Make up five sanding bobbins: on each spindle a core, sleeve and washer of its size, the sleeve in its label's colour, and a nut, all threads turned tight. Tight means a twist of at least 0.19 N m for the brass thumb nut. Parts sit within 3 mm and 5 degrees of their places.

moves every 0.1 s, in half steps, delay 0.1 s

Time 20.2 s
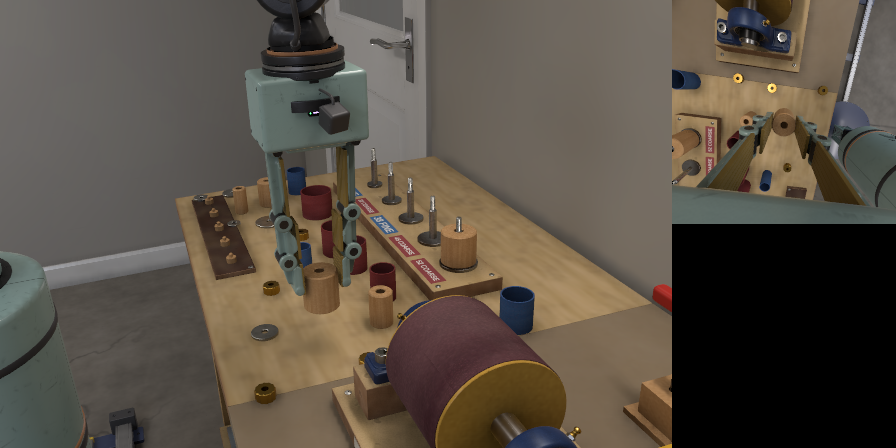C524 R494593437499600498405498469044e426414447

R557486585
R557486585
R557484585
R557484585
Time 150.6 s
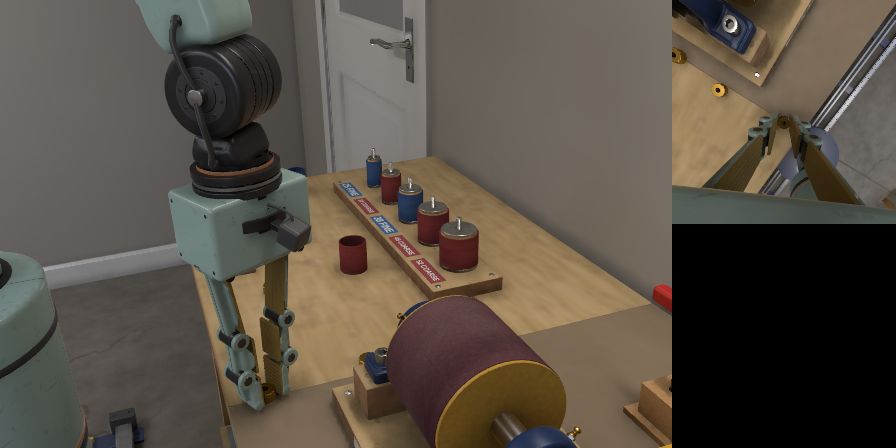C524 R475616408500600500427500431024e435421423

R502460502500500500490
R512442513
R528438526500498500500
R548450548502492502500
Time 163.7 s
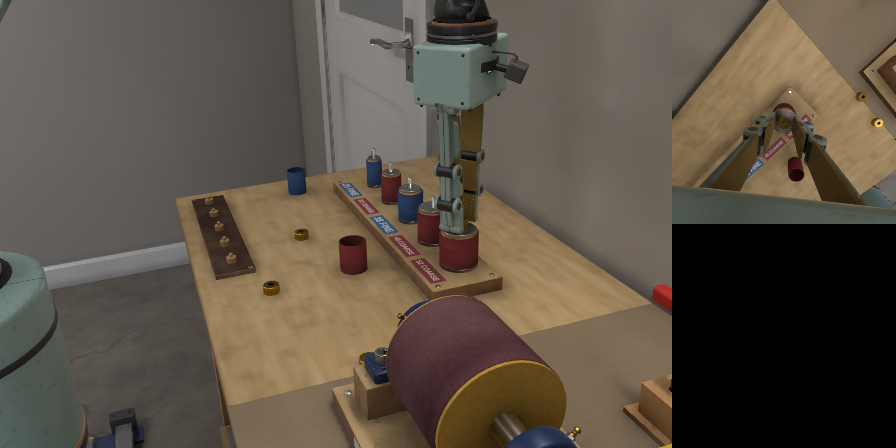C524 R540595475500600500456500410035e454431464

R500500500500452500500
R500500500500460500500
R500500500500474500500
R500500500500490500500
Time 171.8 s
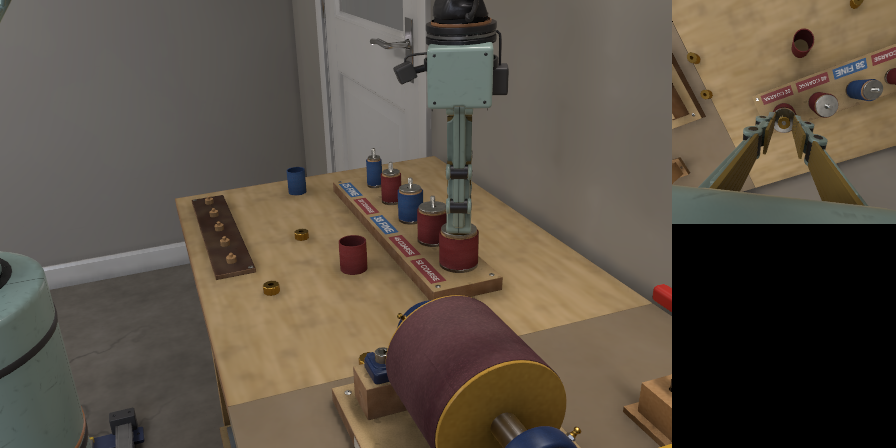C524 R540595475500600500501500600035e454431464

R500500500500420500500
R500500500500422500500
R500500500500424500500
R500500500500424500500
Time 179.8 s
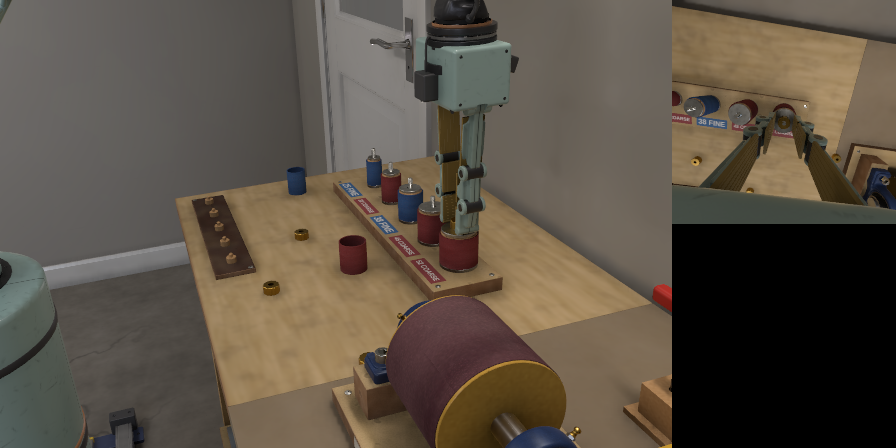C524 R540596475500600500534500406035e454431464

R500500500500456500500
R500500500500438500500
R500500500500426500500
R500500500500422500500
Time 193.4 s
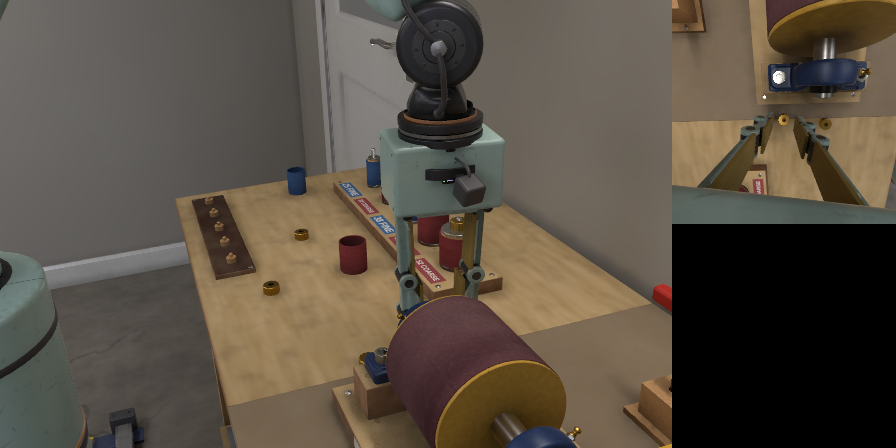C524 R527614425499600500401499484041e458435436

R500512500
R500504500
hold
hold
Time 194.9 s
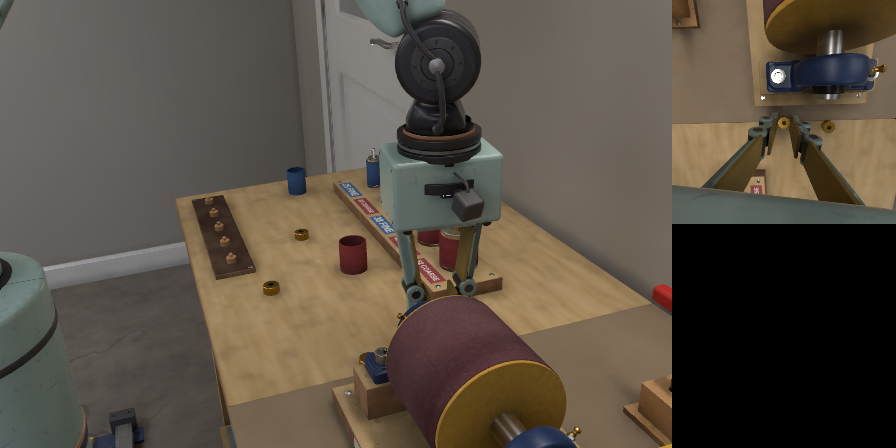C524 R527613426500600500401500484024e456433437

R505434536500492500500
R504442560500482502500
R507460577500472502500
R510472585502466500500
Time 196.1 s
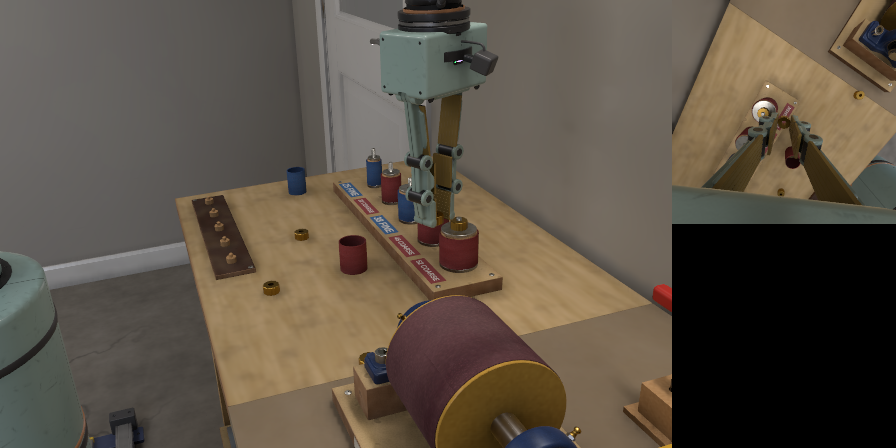C524 R531589474500600498430499429024e445425465

R509498587504468499500
R507502577504478499500
R506506564504488499500
R504506542
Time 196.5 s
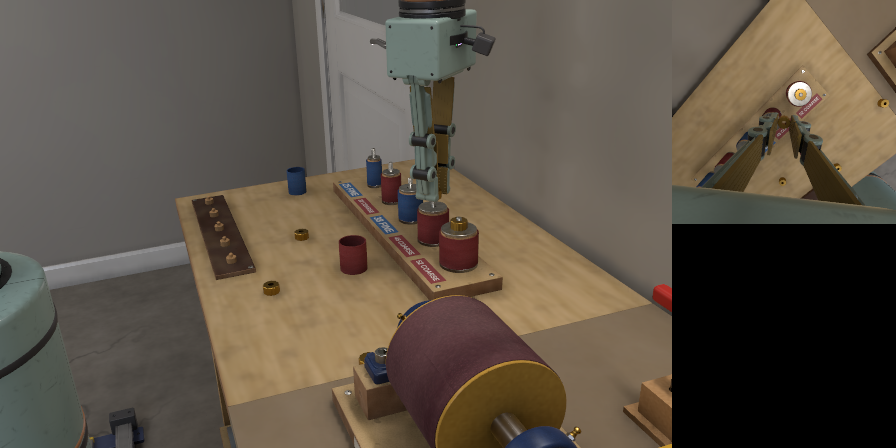C524 R532589492500600498446499416024e446427474

R502504521
R501502504502500500500
hold
R500500500
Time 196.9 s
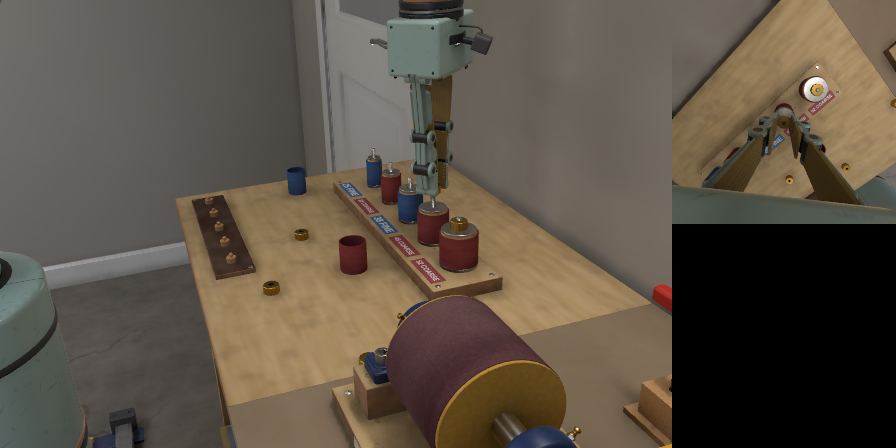C524 R533590496500600500447500415024e447427475

hold
hold
hold
R500502500
R500506500
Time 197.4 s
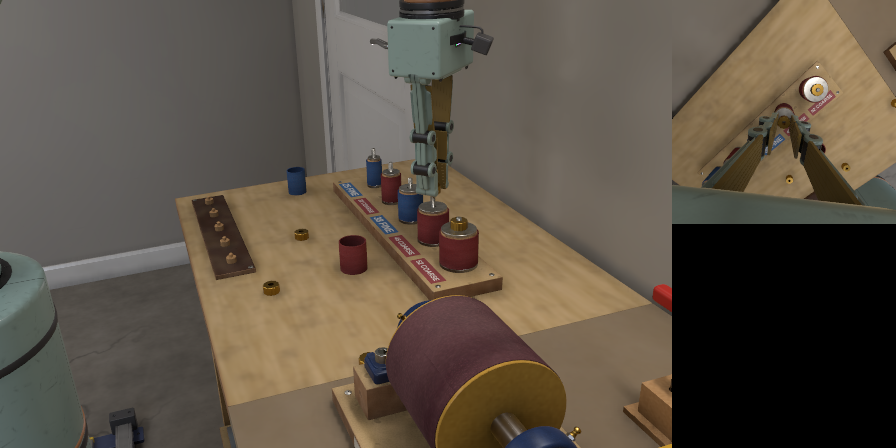C524 R533590496500600500447500415024e447427475

R500510500
R500510500
R500510500
R500510500
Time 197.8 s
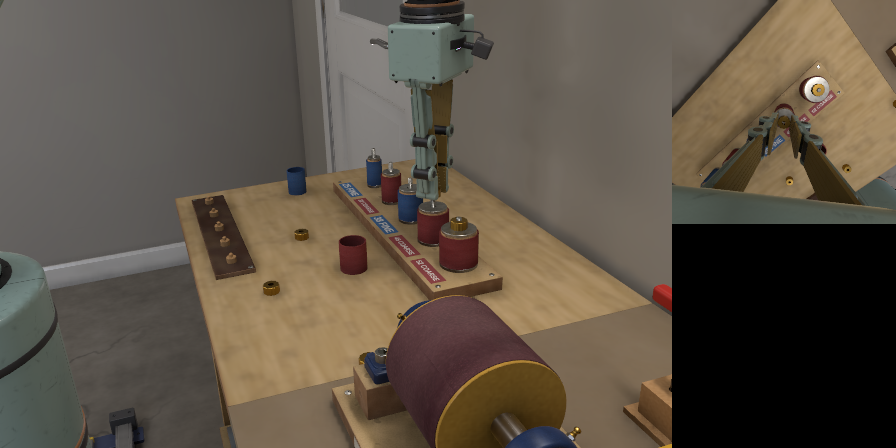C524 R533592496500600500447500415024e448428475

R500510500
R500510500
R500510500
R500510500
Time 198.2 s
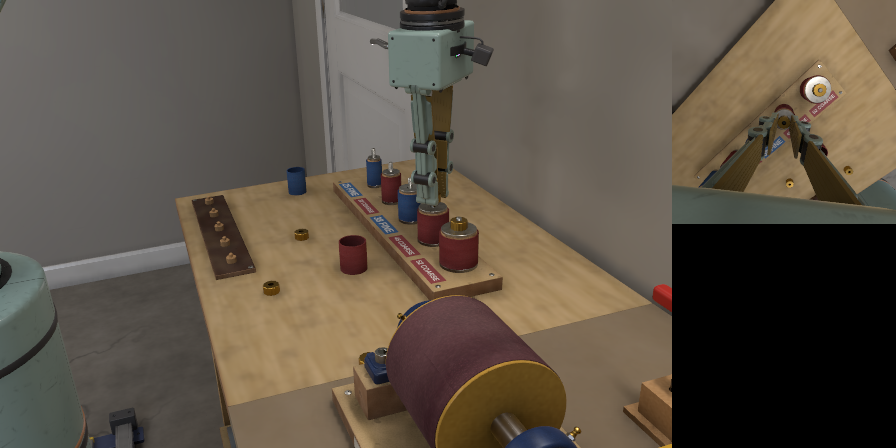C524 R533594496500600500447500415024e449429476

R500506500
R500500500
hold
hold
hold
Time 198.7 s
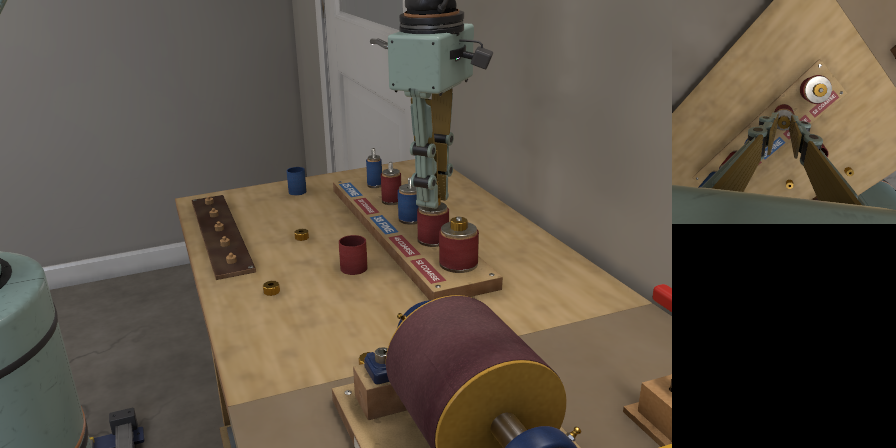C524 R533595496500600500447500415024e449429476

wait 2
R500502500
R500502500500502500500
R500502500500518500500
R500504500500538500500
R500504500500558500500
R500504500500572500500
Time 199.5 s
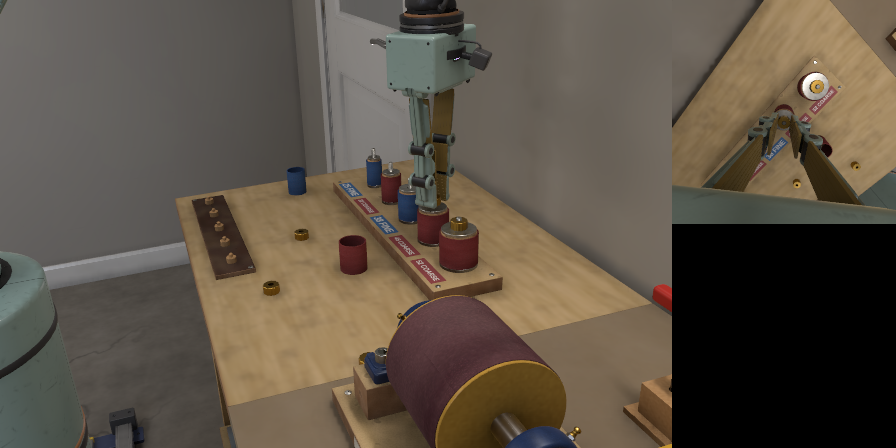C524 R533595496500600500431500427024e449429476

R500504500500578500500
R500504500500580500500
R500504500500580500500
R500504500500580500500
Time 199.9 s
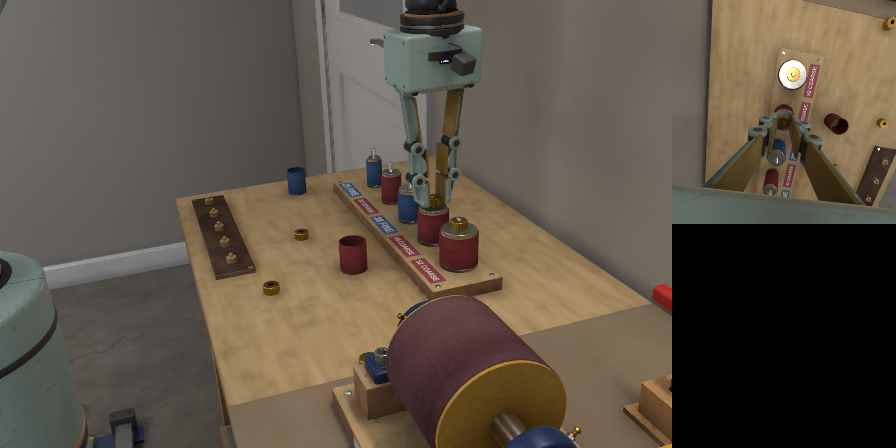C524 R533595496500600500402500478024e450429476

R500504500500582500500
R500504500500580500500
R500504500500578500500
R500504500500578500500
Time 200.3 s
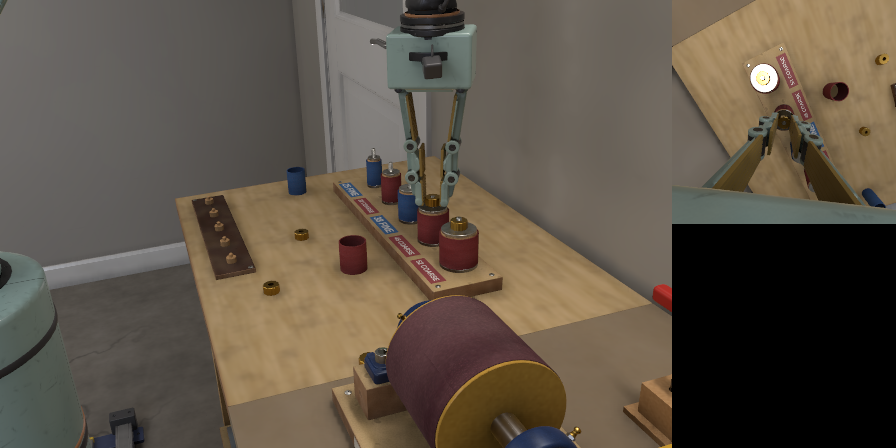C524 R533595496500600500408500538024e450429476

R500504500500580500500
R500504500500580500500
R500504500500580500500
R500504500500578500500
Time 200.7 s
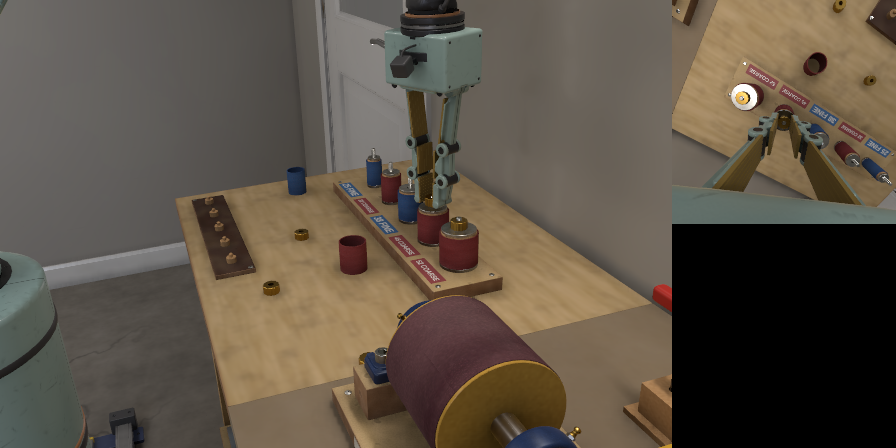C524 R533595496500600500446500584024e450429475

R500504500500578500500
R500504500500582500500
R500504500500582500500
R500502500500580500500
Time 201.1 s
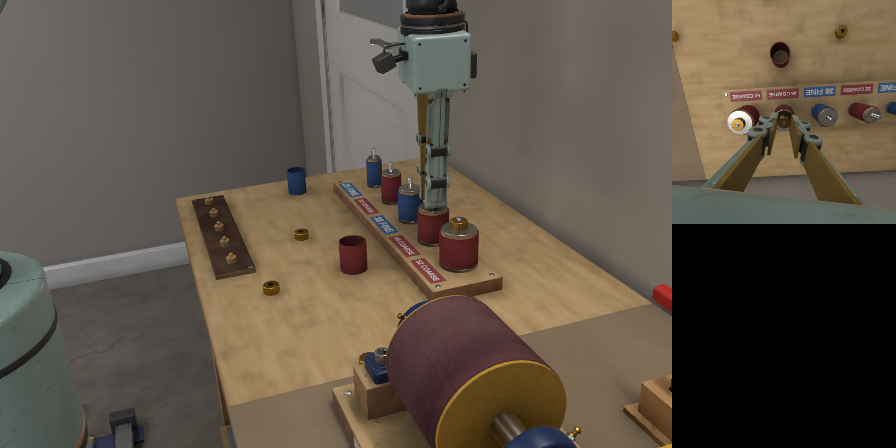C524 R533595496500600500504500600024e450429475

R500502500500580500500
R500502500500580500500
R500502500500578500500
R500502500500578500500
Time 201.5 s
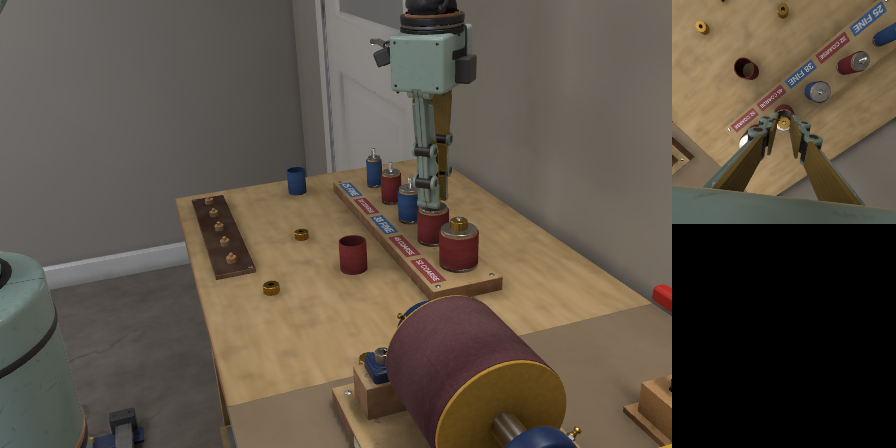C524 R533595496500600500560500580024e450429475

R500502502500578500500
R500502502500578500500
R500502502500578500500
R500502500500578500500
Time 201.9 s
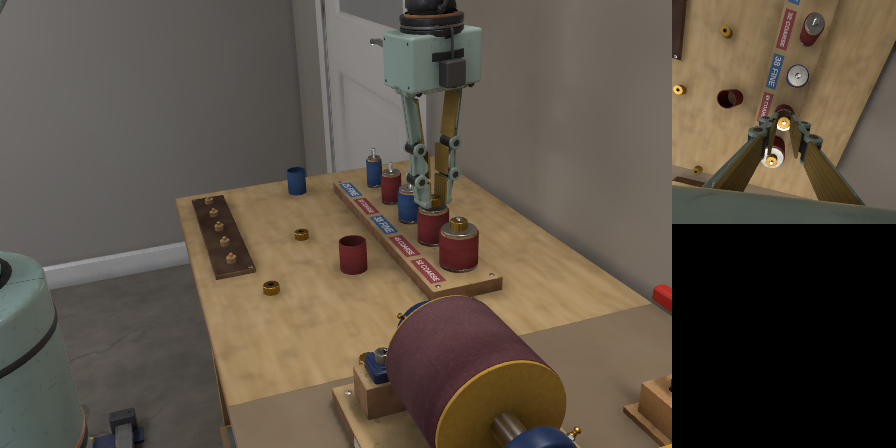C524 R533595496500600500595500532024e449429476

R500502500500578500500
R500500500500578500500
R500500502500578500500
R500500502500578500500
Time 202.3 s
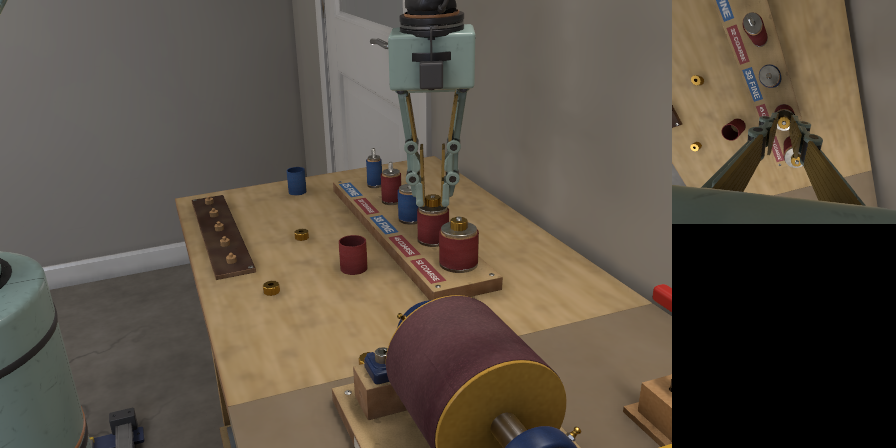C524 R533595496500600500596500473024e450429476

R500500500502578500500
R500500500502572498500
R500500500500564500500
R500500500498552502500
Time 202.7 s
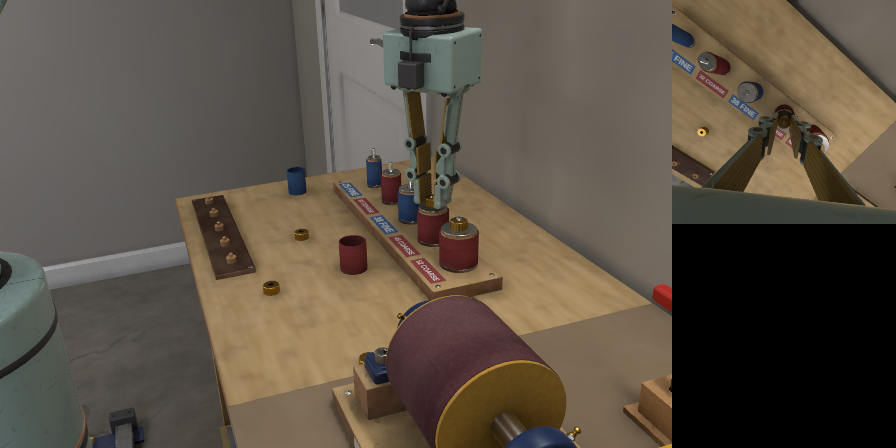C524 R533595496501600501566500425024e449429475

R500500500500540502500
R500500500500526498500
hold
hold
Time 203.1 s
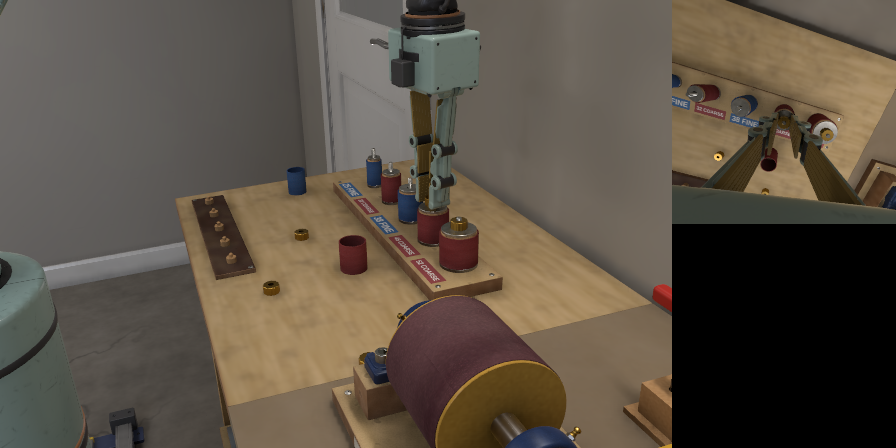C524 R533595496500600500544500410024e449429475

R500500500500500500511
R500500500500500500500
hold
hold
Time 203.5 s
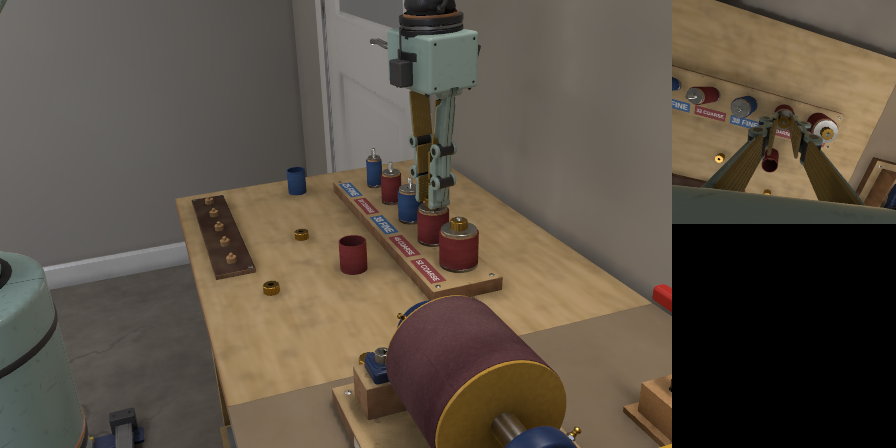C524 R533595496500600500544500410028e450429475

hold
R500500500500486500500
R500500500500468500500
R500500500500448500500
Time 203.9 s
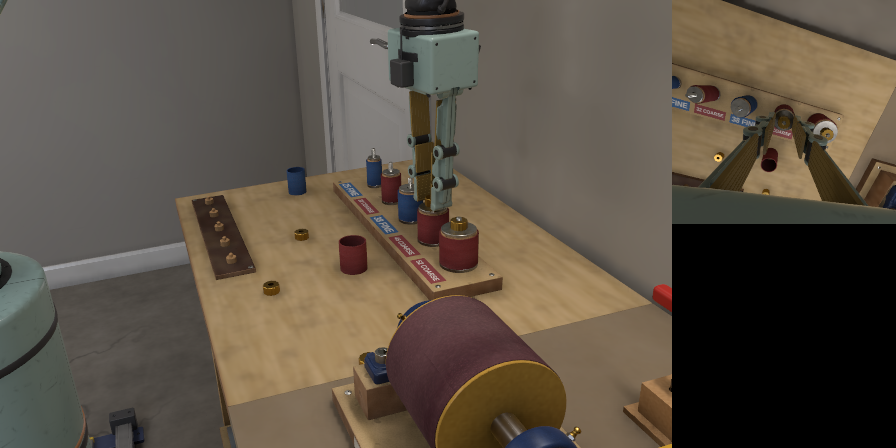C524 R533595496500600500551500414035e450429475

R500500500500432500500
R500500500500424500500
R500500500500422500500
R500500500500422500500
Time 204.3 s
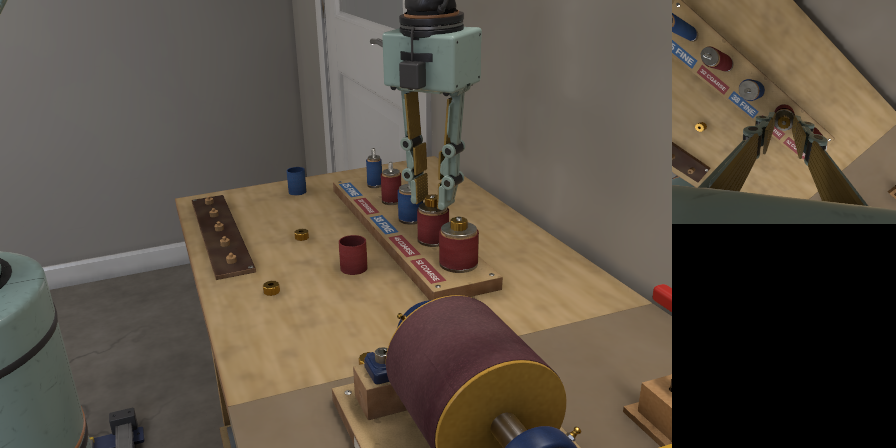C524 R533595496500600500587500451035e449429475

R500500500500420500500
R500500500500420500500
R500500500500422500500
R500500500500422500500
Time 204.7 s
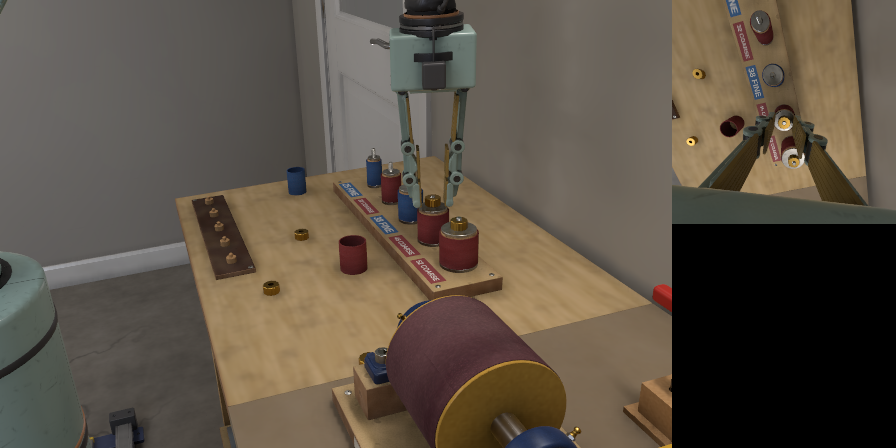C524 R533595496500600500599500510035e449429475

R500500500500422500500
R500500500500422500500
R500500500500422500500
R502500500500424500500
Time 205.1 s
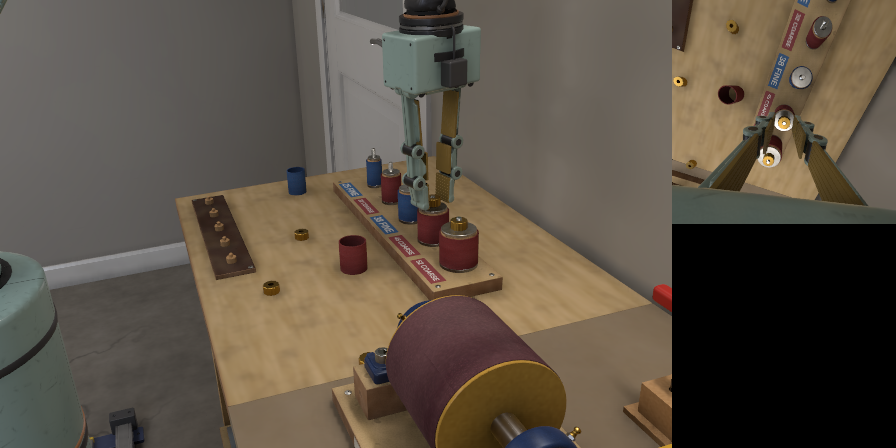C524 R533595496500600500576500565035e449429475

R502500500500424500500
R500500500500422500500
R498500500500422500500
R500500500500424500500
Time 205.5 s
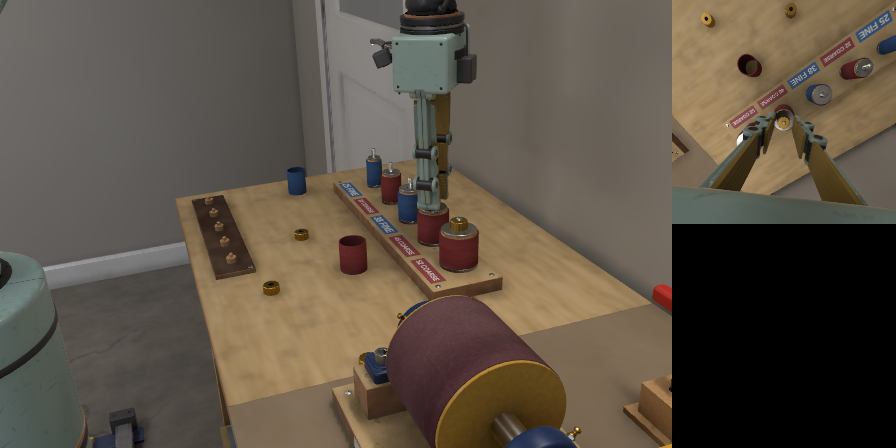C524 R533595496500600500526500597035e449429475

R500500500500424500500
R500500500498422500500
R500500500498422500500
R500500500500422500500
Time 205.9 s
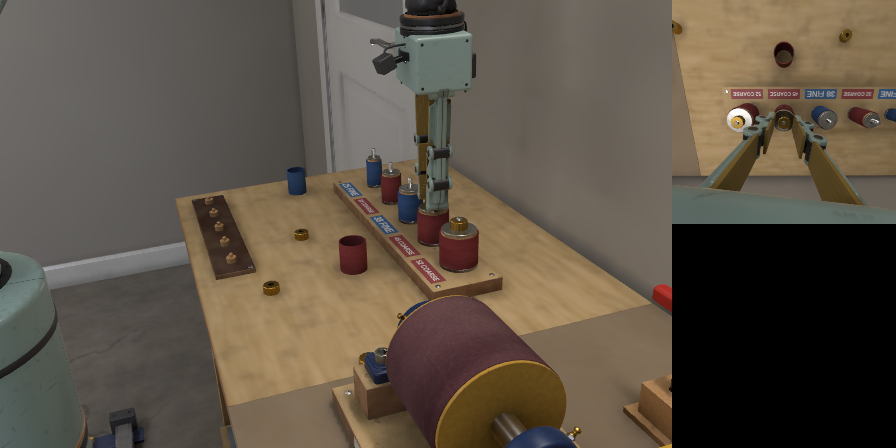C524 R533595496500600500467500594035e449429476

R500500500500422500500
R500500500500424500500
R500500500500424500500
R500500500500422500500
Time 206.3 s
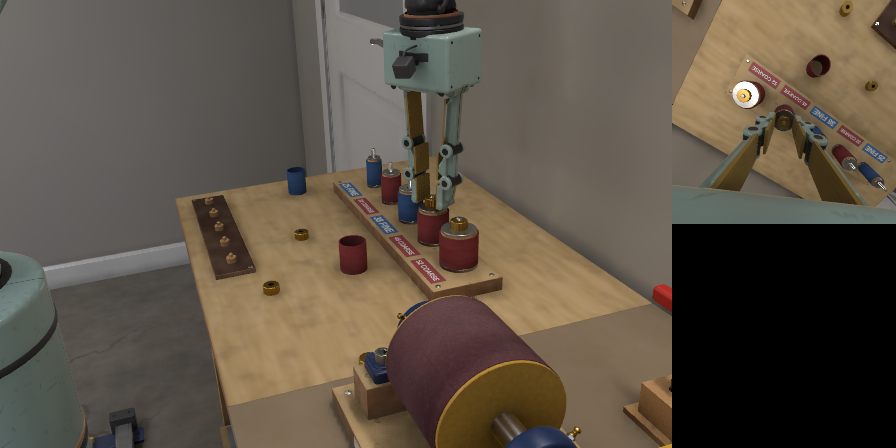C524 R533595496500600500420500560035e450429475

R500500500500422500500
R500500500500422500500
R500500500500422500500
R500500500500422500500
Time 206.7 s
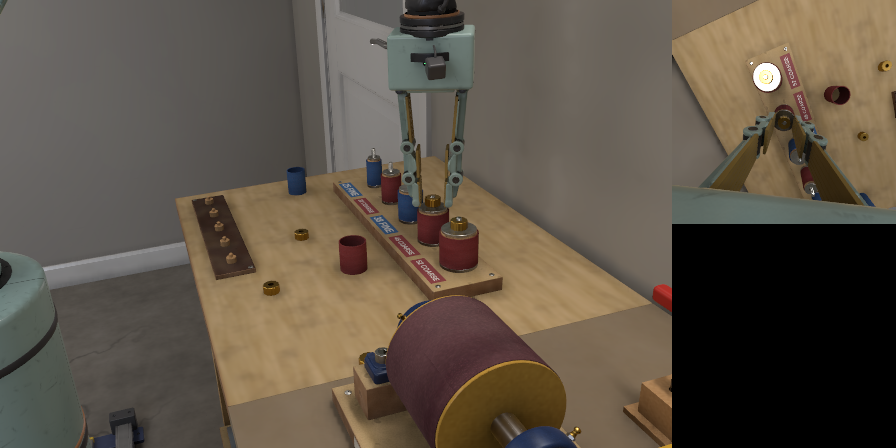C524 R533595496500600500400500503035e450429475

R500500500500420500500
R500500500500420500500
R500500500500422500500
R500500500500424500500
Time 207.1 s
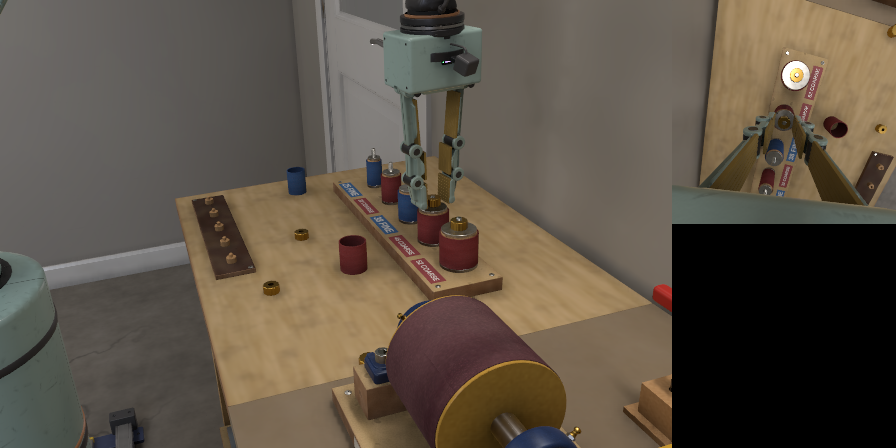C524 R533595496500600500417500445035e450429475

R500500500500424500500
R500500500500422500500
R500500500500426500500
R500500500500436500500
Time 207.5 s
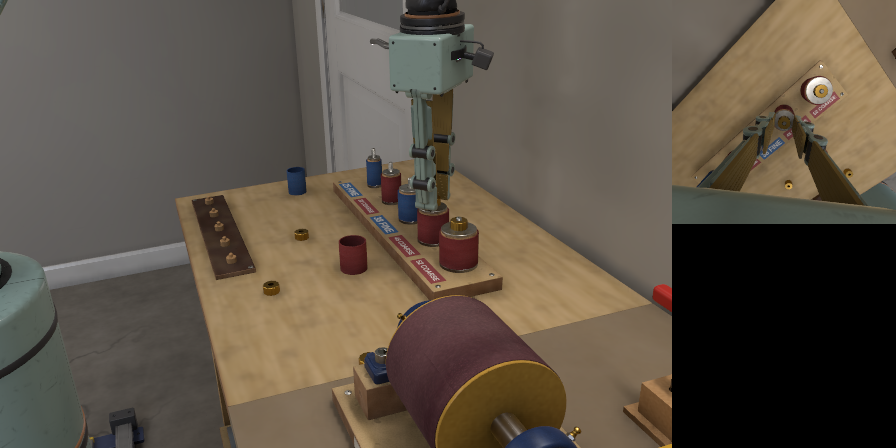C524 R533595496500600500462500408035e450429475

R500500500500448500500
R500500500500458500500
R500500500500468500500
R500500500500482500500
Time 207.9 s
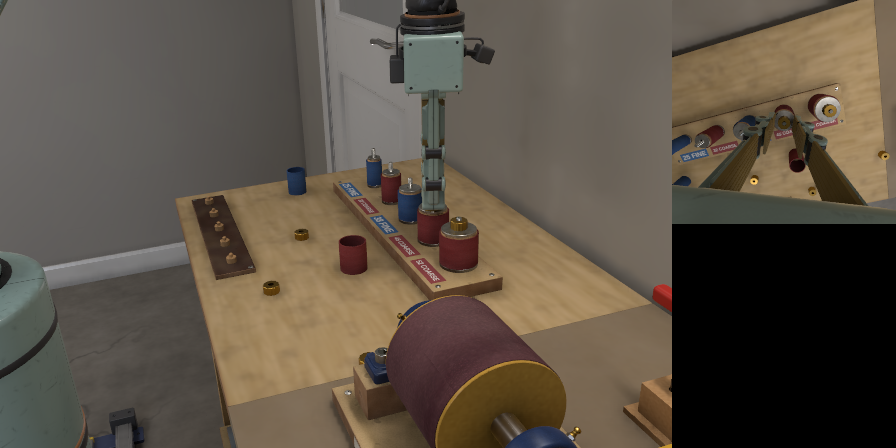C524 R533595496500600500499500400035e450429476

hold
hold
R500500500500502500481
hold
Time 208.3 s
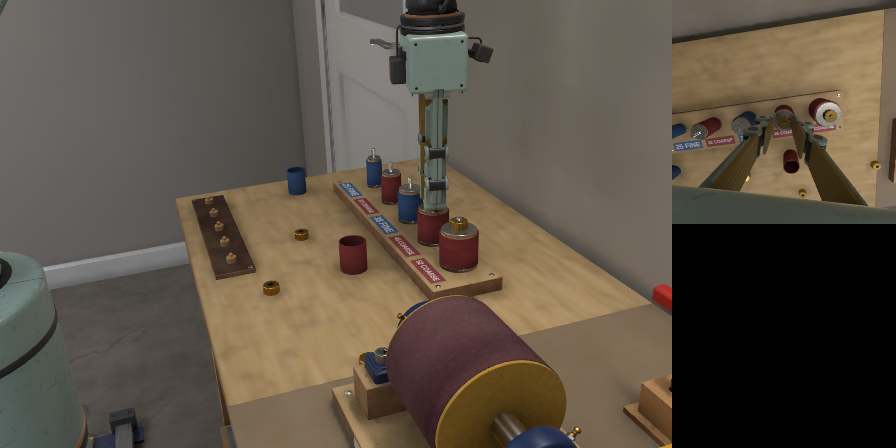C524 R533595496500600500504500400035e450429476

hold
hold
hold
hold
R500500500500506500500
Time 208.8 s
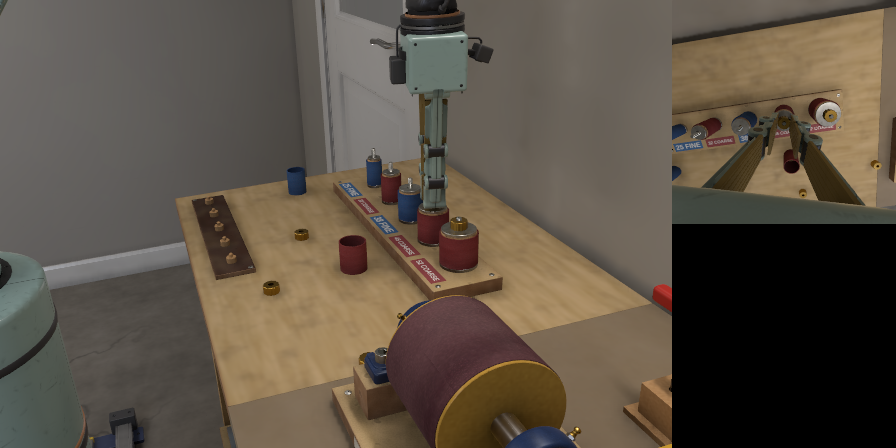C524 R533595496500600500503500400024e450429475

R500500500500522500490
R500500500500542500500
R500500500500560500500
R500500500500572500500
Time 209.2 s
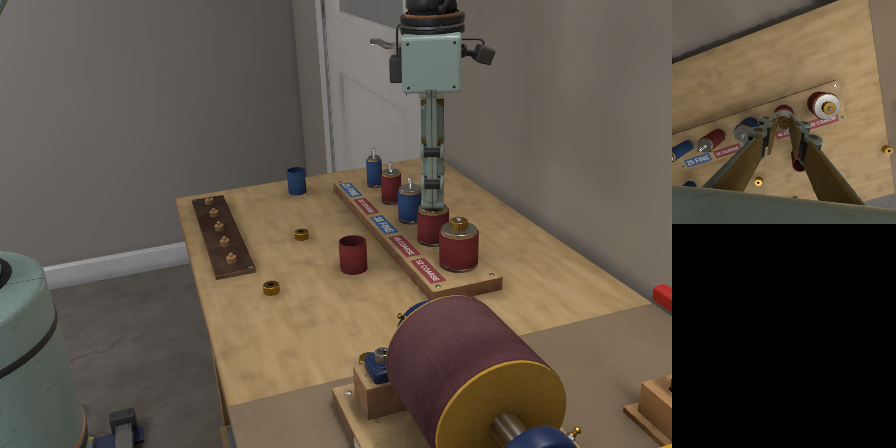C524 R533595496500600500474500404024e450429475

R500500500500578500500
R500500500500578500500
R500500500500578500500
R500500500500580500500
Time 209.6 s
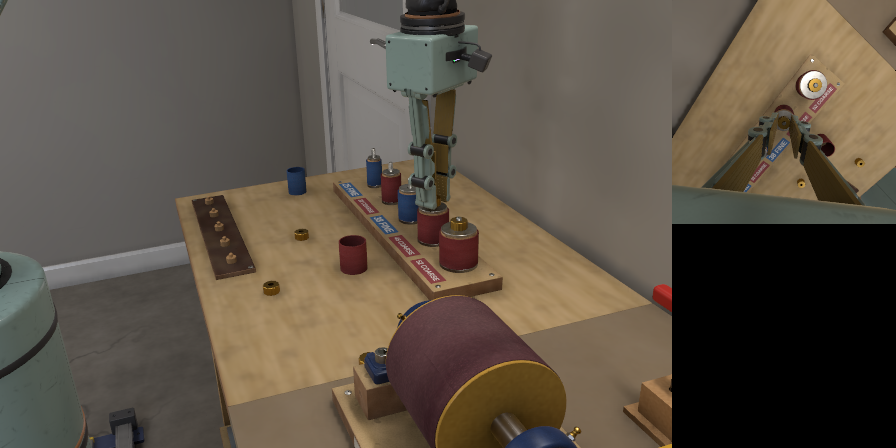C524 R533595496500600500424500435024e450429475

R500500500500580500500
R500500500500578500500
R500500500500578500500
R500500500500578500500
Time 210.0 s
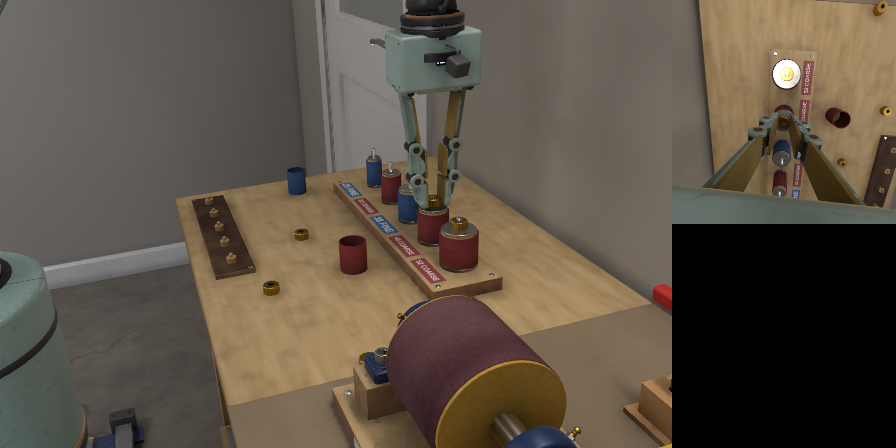C524 R533595496500600500400500491024e450429475

R500500500500578500500
R500500500500578500500
R500500500500578500500
R500500500500578500500
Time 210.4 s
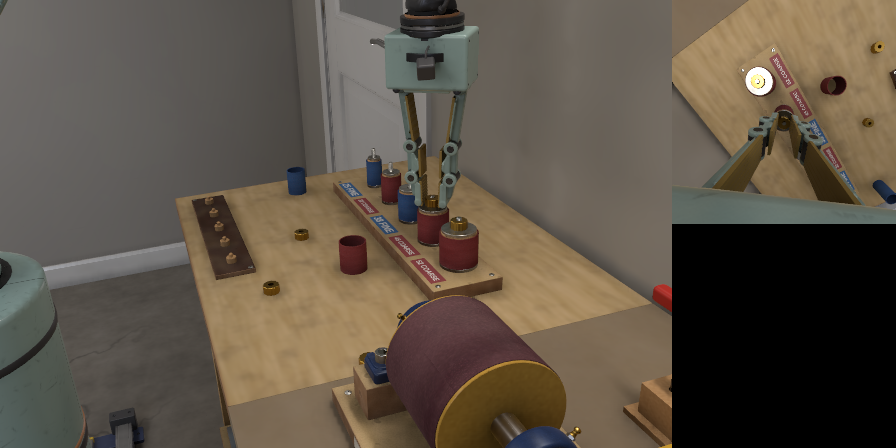C524 R533595496500600500413500549024e450429475

R500500500500578500500
R500500500500580500500
R500500500500580500500
R502500500500578500500
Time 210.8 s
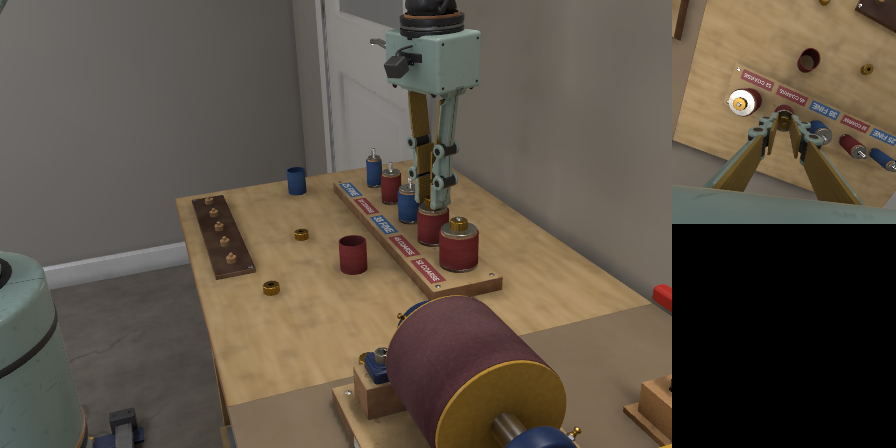C524 R533595496500600500457500590024e450429475

R502500500500578500500
R502500500500578500500
R500500500500578500500
R502500500500576500500
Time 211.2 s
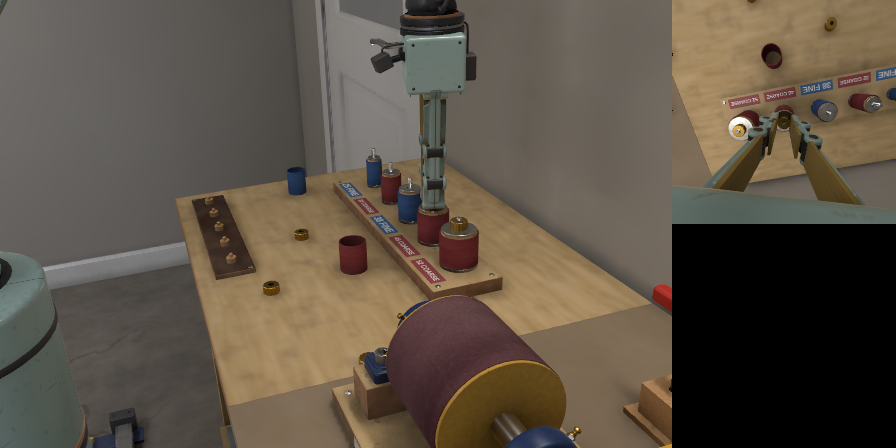C524 R533595496500600500516500599024e450429475

R502500500500578500500
R500500500500578500500
R500500500498578500500
R500500500498578500500
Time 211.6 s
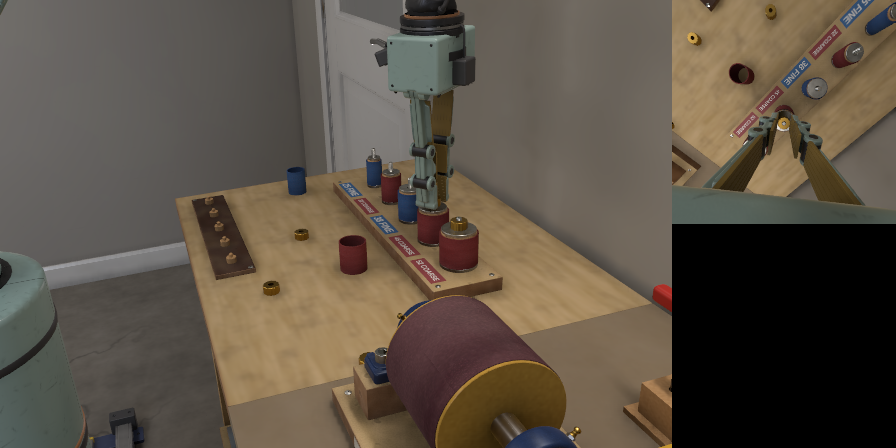C524 R533595496500600500569500573024e450429476

R500500500500576500500
R500500500502576500500
R500500500502578500500
R500500500500578500500
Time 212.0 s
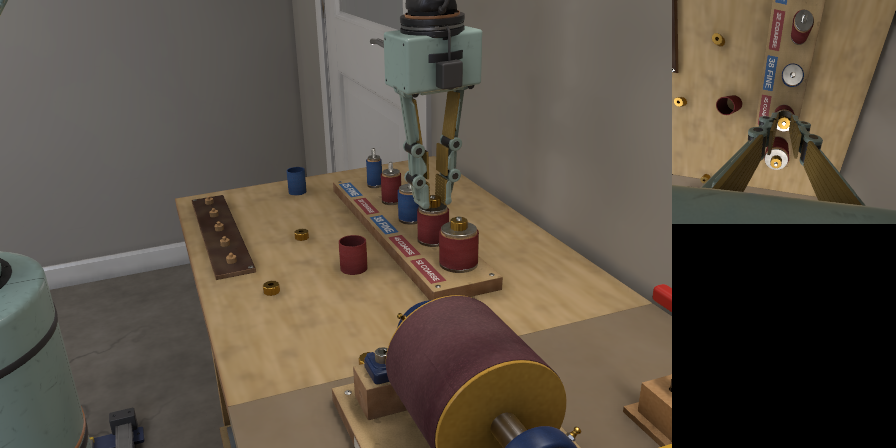C524 R533595496500600500598500521024e450429475

R500500500498578500500
R500500500500578500500
R500500500500578500500
R500500500500578500500
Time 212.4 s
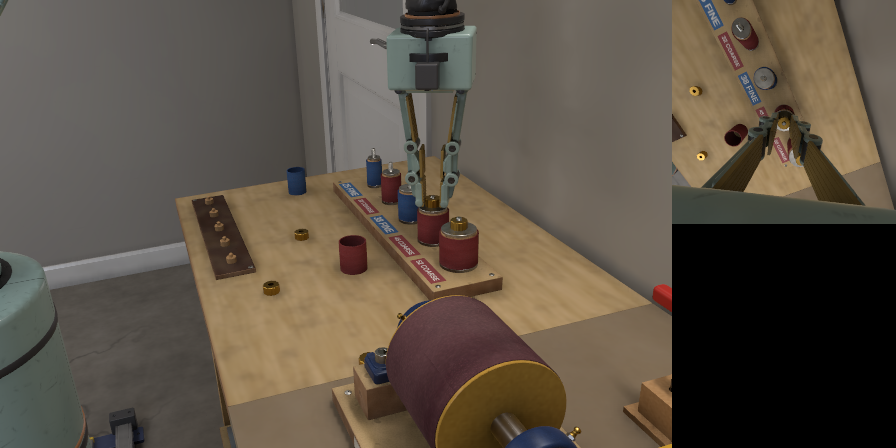C524 R533595496500600500593500462024e450430476

R500500500500576500500
R500500500500568498500
R500500500500558498500
R500500500500548500500
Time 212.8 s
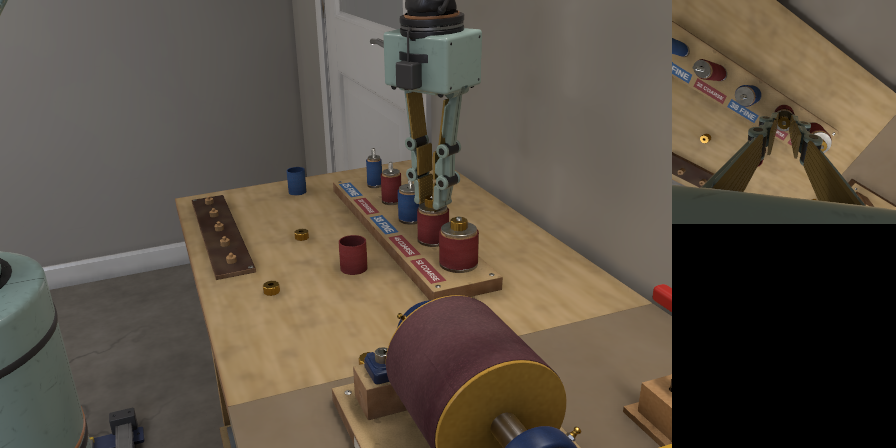C524 R533595496500600500561500421024e450429475

R500500500500540502500
R500500500500526500500
hold
hold
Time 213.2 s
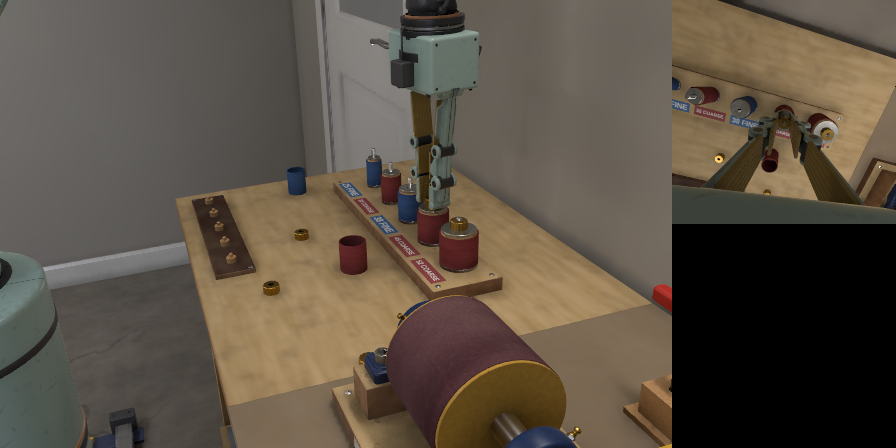C524 R533595496500600500544500410024e450429475

R500500500500500502511
hold
hold
hold
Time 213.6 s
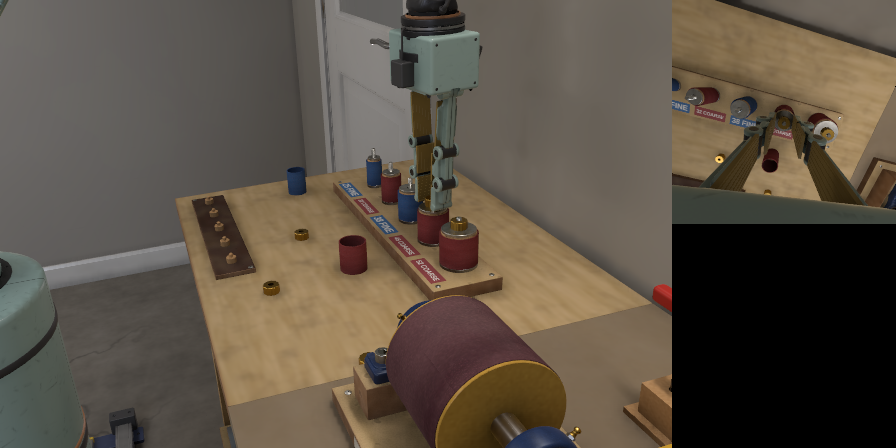C524 R533595496500600500544500410035e450430476

R500500500500498500500
R500500500500486500500
R500500500500468500500
R500500500500448500500
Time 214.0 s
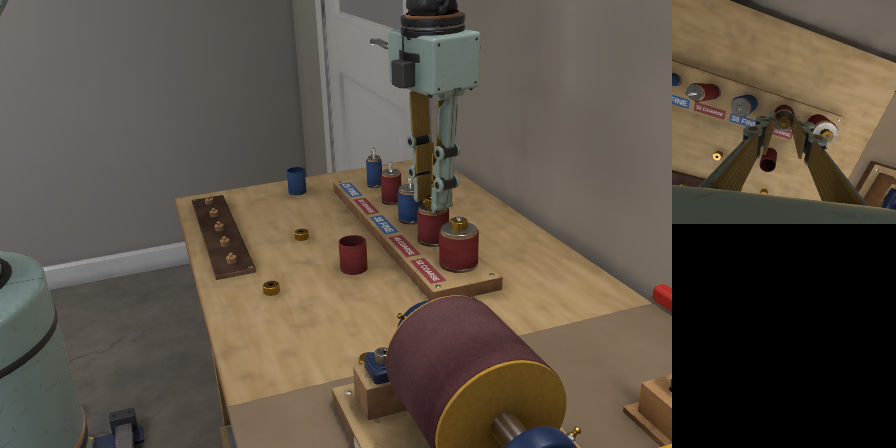C524 R533595496500600500554500416035e450430476

R500500500500432500500
R500500500500424500500
R500500500500422500500
R500500500500422500500
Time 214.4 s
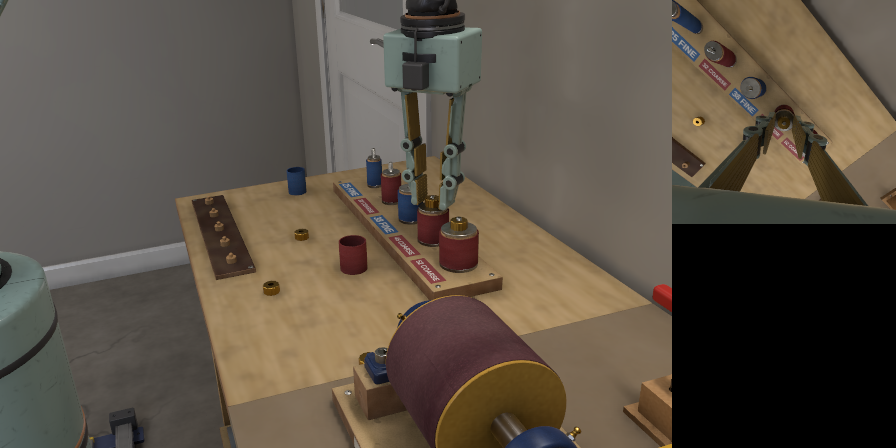C524 R533595496500600500591500458035e450430476

R500500500500420500500
R500500500500420500500
R500500500500422500500
R500500500500422500500
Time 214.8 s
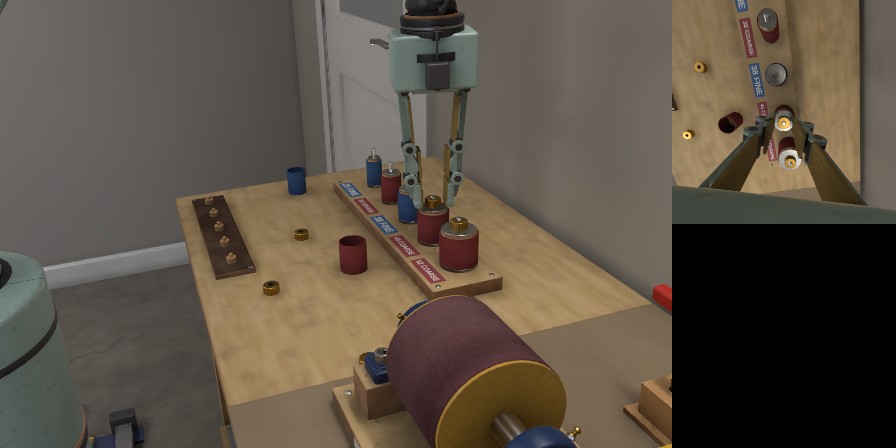C524 R533595496500600500598500517035e450430476

R500500500500422500500
R500500500500422500500
R500500500500422500500
R500500500500424500500
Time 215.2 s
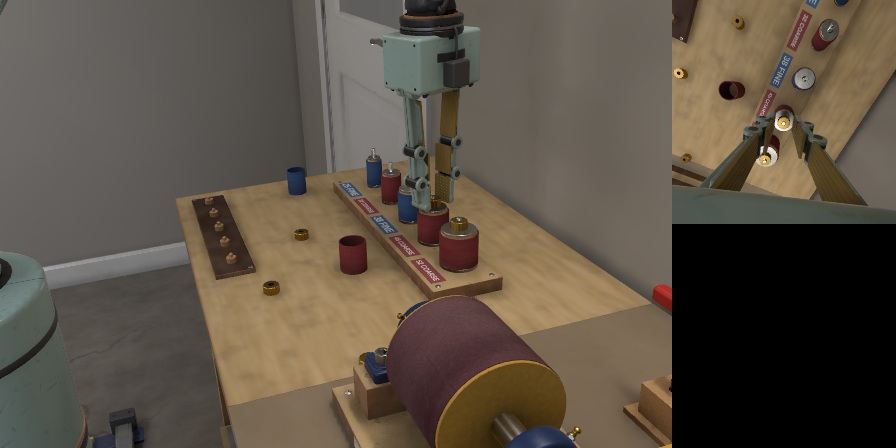C524 R533595496500600500571500571035e450429476

R500500500500424500500
R500500500500422500500
R500500500500422500500
R500500500500422500500
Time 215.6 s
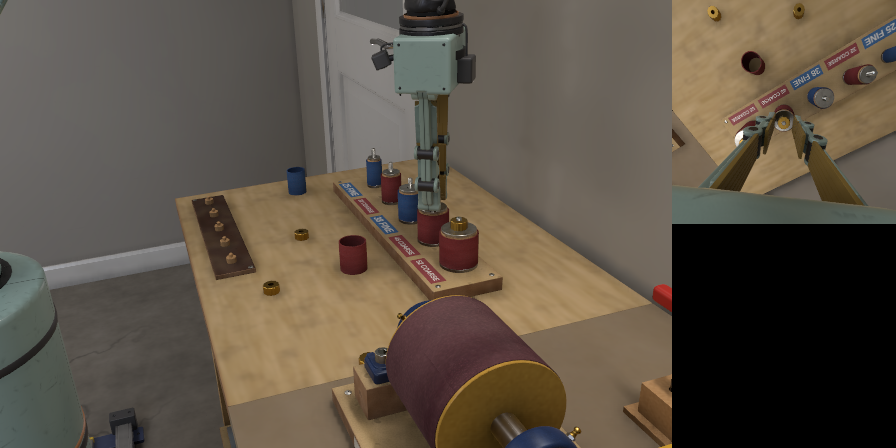C524 R533595496500600500519500598035e450429476

R500500500500422500500
R500500500500424500500
R500500500500424500500
R500500500500422500500
